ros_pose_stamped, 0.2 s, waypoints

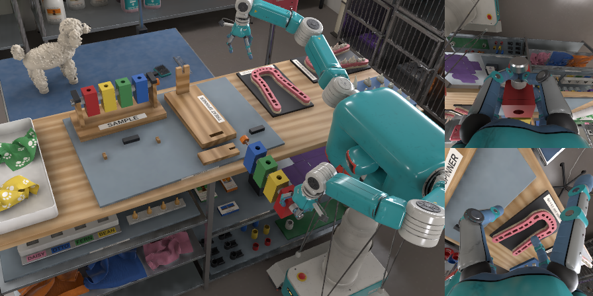R 218 -760 218, 0 -2 -100, -100 -8 0, 68, tips 0 -41 123, 94 0 111, 0 41 123, -93 0 112. L 425 51 132, 3 -28 -96, 65 73 -20, 36, tips 0 9 121, 10 0 123, 0 -40 123, -39 0 122. Base. Camera 1096 744 1256, -35 -64 -69, -90 44 6
right_pose: {position: {x: 0.2176, y: -0.7601, z: 0.2184}, orientation: {x: 0.735, y: -0.678, z: 0.008, w: 0.008}}
right_gripper: {position: 0.0680}
right_thumb: {thumb_x: 0.0000, thumb_y: -0.0406, thumb_z: 0.1227}
right_index: {index_x: 0.0936, index_y: 0.0000, index_z: 0.1110}
right_middle: {middle_x: 0.0000, middle_y: 0.0409, middle_z: 0.1228}
right_ring: {ring_x: -0.0929, ring_y: 0.0000, ring_z: 0.1115}
left_pose: {position: {x: 0.4247, y: 0.0509, z: 0.1323}, orientation: {x: 0.343, y: 0.928, z: -0.129, w: 0.064}}
left_gripper: {position: 0.0359}
left_thumb: {thumb_x: 0.0000, thumb_y: 0.0093, thumb_z: 0.1213}
left_index: {index_x: 0.0101, index_y: 0.0000, index_z: 0.1226}
left_middle: {middle_x: 0.0000, middle_y: -0.0400, middle_z: 0.1226}
left_ring: {ring_x: -0.0395, ring_y: 0.0000, ring_z: 0.1224}
base: {forward: 0.0000, left: 0.0000, turn_left: 0.000}

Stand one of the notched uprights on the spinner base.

right_pose: {position: {x: 0.2358, y: -0.7253, z: 0.2062}, orientation: {x: 0.781, y: -0.625, z: 0.009, w: 0.007}}
right_gripper: {position: 0.0534}
right_thumb: {thumb_x: 0.0000, thumb_y: -0.0316, thumb_z: 0.1217}
right_index: {index_x: 0.0946, index_y: 0.0000, index_z: 0.1100}
right_middle: {middle_x: 0.0000, middle_y: 0.0279, middle_z: 0.1208}
right_ring: {ring_x: -0.0949, ring_y: 0.0000, ring_z: 0.1095}
left_pose: {position: {x: 0.4240, y: 0.0512, z: 0.1351}, orientation: {x: 0.342, y: 0.926, z: -0.147, w: 0.069}}
left_gripper: {position: 0.0212}
left_thumb: {thumb_x: 0.0020, thumb_y: -0.0125, thumb_z: 0.1063}
left_index: {index_x: -0.0269, index_y: 0.0080, index_z: 0.0890}
left_middle: {middle_x: 0.0080, middle_y: 0.0030, middle_z: 0.0995}
left_ring: {ring_x: 0.0035, ring_y: 0.0030, ring_z: 0.0984}
